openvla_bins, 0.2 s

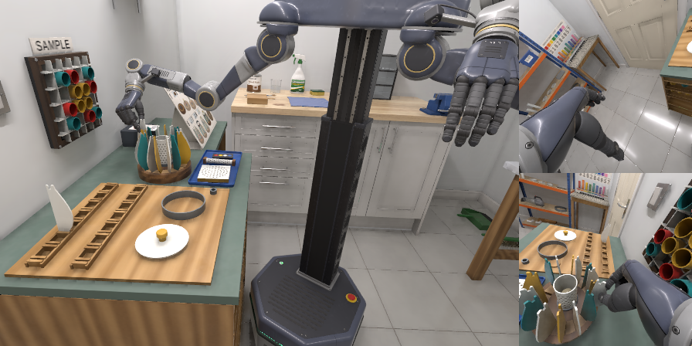R -425 -159 1012, 29 93 23, -33 33 -88, 0, tips 15 41 124, 16 54 125, 7 45 63, -10 42 56, -22 42 51. L 328 -78 478, -5 89 45, 55 -35 76, 96, tips 15 12 123, 21 -106 124, 4 -106 125, -13 -107 122, -28 -104 102. Base. Camera 485, 5 -89 -44

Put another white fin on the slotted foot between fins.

129 129 128 128 128 128 0 128 128 128 128 128 128 128 128 128 128 128 128 128 128 128 128 128 128 128 128 128 255 128 128 128 128 128 128 128 128 128 128 128 128 128 128 128 128 128 128
